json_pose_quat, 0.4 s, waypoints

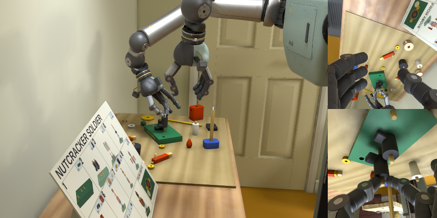R 547 -191 105, -45 33 -83, -59 -81 0, 7, tips 0 -11 144, 23 78 145, 0 13 147, -23 78 145. L 516 179 302, 3 -24 -97, 100 9 1, 45, tips 0 33 145, 23 -30 146, 0 -30 146, -23 -30 146. Base. Camera 668 1179 590, -8 -94 -32, -100 8 2
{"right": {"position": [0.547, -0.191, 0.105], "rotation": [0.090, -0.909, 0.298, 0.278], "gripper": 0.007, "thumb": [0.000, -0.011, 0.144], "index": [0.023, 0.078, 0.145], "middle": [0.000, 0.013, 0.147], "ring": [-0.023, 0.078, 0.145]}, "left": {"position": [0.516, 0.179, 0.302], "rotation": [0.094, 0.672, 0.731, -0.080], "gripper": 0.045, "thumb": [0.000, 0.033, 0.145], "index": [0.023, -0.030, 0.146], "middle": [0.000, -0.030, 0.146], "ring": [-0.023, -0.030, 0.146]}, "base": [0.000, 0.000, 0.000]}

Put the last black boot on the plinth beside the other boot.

{"right": {"position": [0.548, -0.190, 0.103], "rotation": [0.053, -0.923, 0.266, 0.274], "gripper": 0.000, "thumb": [0.000, -0.003, 0.140], "middle": [0.000, -0.003, 0.139]}, "left": {"rotation": [0.093, 0.672, 0.730, -0.080], "thumb": [0.000, 0.032, 0.144]}, "base": [0.000, -0.001, 0.000]}
